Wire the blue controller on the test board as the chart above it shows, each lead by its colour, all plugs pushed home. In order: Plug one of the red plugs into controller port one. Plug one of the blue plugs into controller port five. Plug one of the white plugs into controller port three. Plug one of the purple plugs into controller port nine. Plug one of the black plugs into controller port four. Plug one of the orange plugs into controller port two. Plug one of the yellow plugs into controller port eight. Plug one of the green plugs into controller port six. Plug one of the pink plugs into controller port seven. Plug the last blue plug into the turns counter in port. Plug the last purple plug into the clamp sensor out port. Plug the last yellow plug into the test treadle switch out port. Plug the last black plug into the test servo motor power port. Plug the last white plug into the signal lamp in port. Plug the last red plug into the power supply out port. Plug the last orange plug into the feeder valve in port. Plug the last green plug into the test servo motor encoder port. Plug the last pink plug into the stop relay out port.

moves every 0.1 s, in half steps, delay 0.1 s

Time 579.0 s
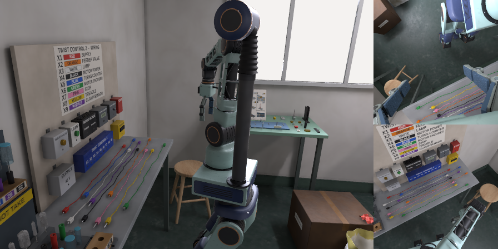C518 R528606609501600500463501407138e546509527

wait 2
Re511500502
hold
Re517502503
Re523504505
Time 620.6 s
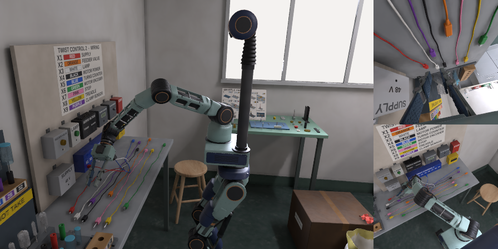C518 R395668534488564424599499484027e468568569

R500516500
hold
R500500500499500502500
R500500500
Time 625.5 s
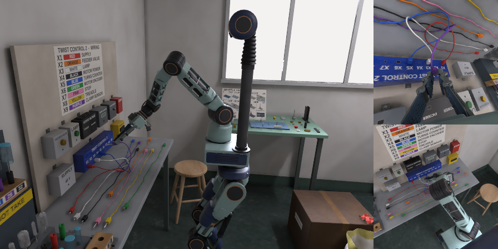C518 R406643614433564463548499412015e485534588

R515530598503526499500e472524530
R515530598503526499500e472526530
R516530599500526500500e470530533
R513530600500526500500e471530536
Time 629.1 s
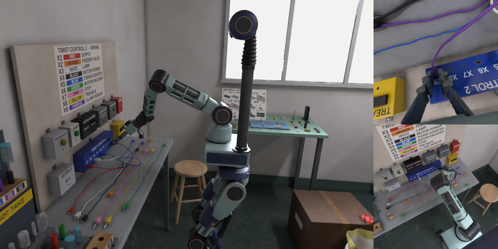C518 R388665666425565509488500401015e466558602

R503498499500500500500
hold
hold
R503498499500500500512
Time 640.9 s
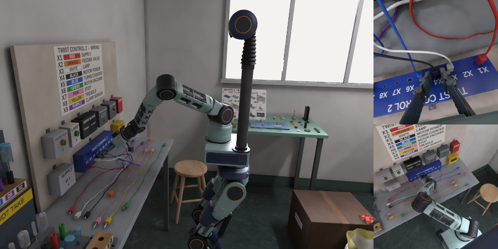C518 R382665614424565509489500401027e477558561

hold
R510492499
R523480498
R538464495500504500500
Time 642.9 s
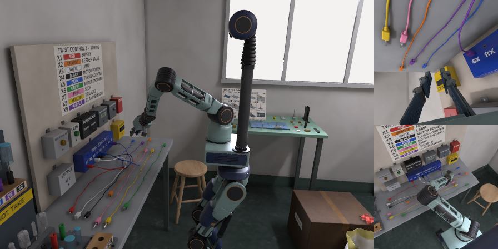C518 R417655679456564563418500443027e476551573

R534504601500534500500
R533506598500532500500
R533506598500532500500
R533504598500532500500
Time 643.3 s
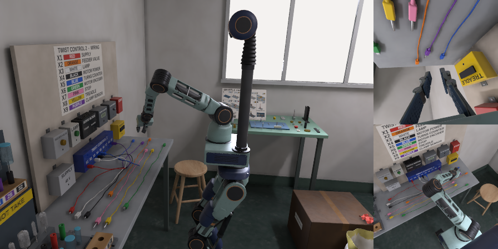C518 R425656701473565571406500465027e469555586

R534506596500534500500
R529518582500534500500
R523530566503532499500
R514548542503530499500e471568532
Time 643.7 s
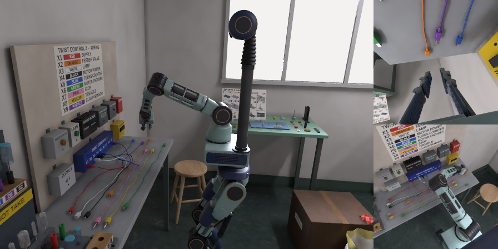C518 R432660722495565576400500493027e462565602

R507560519502528501500
R502552504500522500500
R501536498500514500500
R498514499
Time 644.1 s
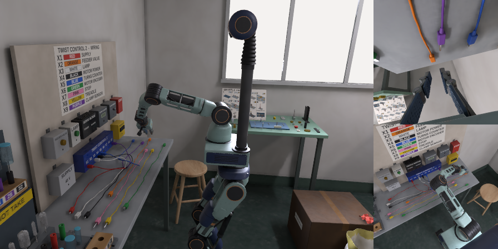C518 R433671725508564576401500511027e458577605

R498504499
hold
R500500500500500500500
R500500500
hold
R501508503
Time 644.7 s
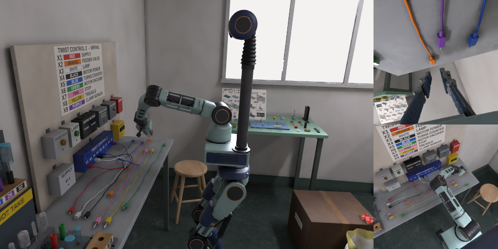C518 R433672725509564576401500511027e458578605

R501516506
R503526507
R503530507500502500500
R501530506
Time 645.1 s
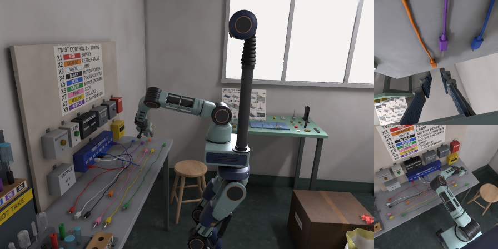C518 R433676726509564576401500511027e457580606

R501528503
R500520500
R498512499
hold
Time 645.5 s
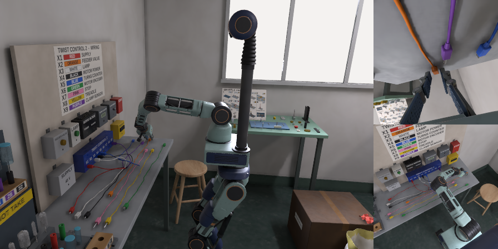C518 R433681726509564576401500512027e456586607

hold
R503500499500500500473
hold
R500500500
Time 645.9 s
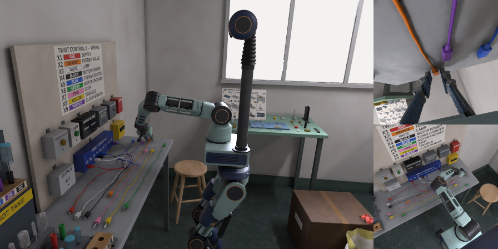C518 R433682726509564576401500512023e456586607

hold
hold
hold
hold
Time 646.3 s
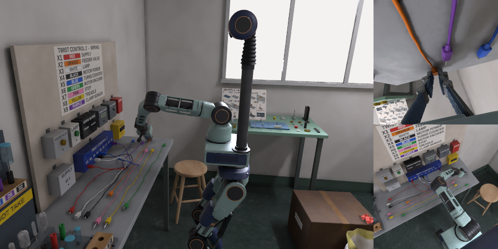C518 R433682726509564576401500512015e456586607

hold
R500486500500496500500
R500470500500492500500
R497446493500488500500
R496430483500484500500
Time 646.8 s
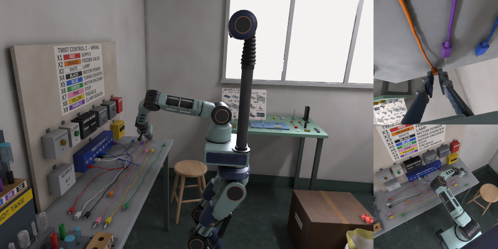C518 R433678726507564576400500509015e457583606

R492424464500480500500
R486426447500478500500
R481426432500478500500
R481426427500478500500
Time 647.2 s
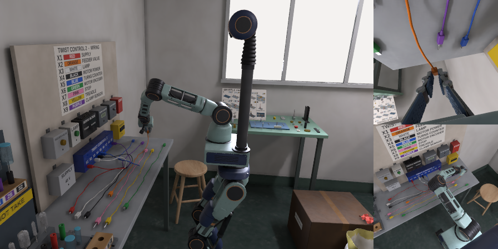C518 R431662719495564577400500493015e462566598

R481428425501476498500
R481428425501476498500
R479430424500476500500
R479430424498476499500
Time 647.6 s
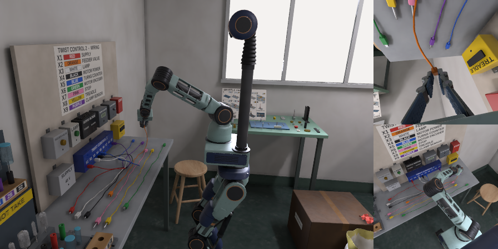C518 R426644700479564574404500473015e476546583

R480442422500476500500
R477460415500474500500
R475488412500476500500
R472508405501476498500
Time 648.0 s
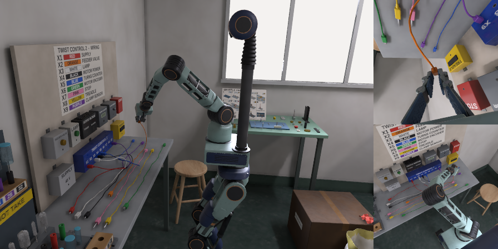C518 R423633684466564569410500457015e486537576

R472522401501476498500
R473528399500474500500
R475530400499474502500
R473530399499476502500
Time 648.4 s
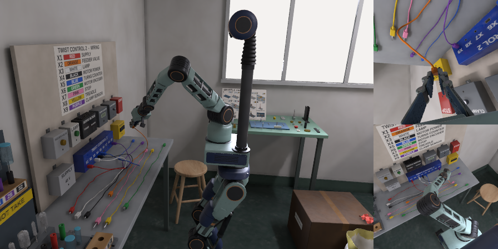C518 R417637662454564562420501440015e492538564

R475528400500476500500e522520450
R473528399498474499500e521520454
R475528400498474499500e521520459
R473530399500474500500e521520462
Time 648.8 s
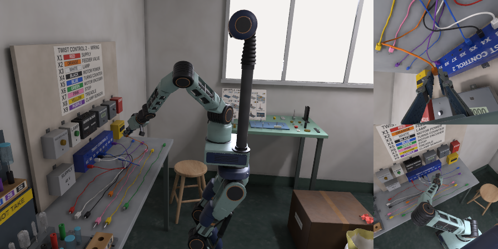C518 R411643639443564552433500426015e497543552

R475528400500474500500e520522463
R473528399500474500500e519522465
R474528397500474500500e517522468
R475530400500476500500e516524470
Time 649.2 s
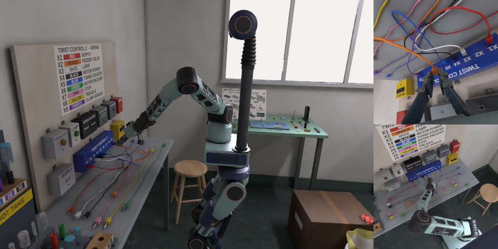C518 R406650616434564540448500414015e502548544

R474528404498476499500e511524474
R470530411498474499500e503524480
R464534436499474502500e483526494
R458538462499476502500e464530506
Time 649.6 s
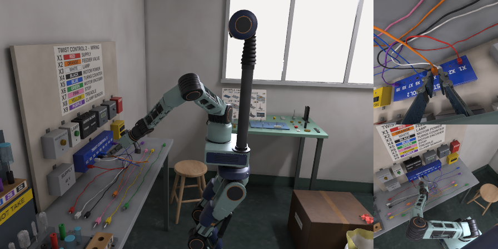C518 R400656595428564526466500406015e504554538

R451538484500476500500e447532517
R452538501500476500500e441532523
R464530506498482499500e453524523
R476518504498490499500e468520518
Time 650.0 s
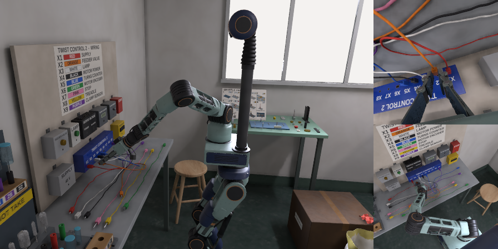C518 R390665590424564513483500401015e494561540

R489506503500496500500e486508508
Re496502502
hold
hold
